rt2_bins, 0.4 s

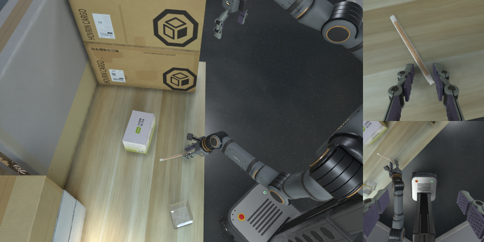R 606 24 589, 0 0 -100, 0 -100 0, 106. L 531 254 22, 45 34 -82, 56 -83 -3, 32. Camera 166 662 1204, 37 -36 -85, -66 -75 3

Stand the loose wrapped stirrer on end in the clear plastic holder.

0 128 128 128 128 128 128 0 109 142 128 141 107 127 178
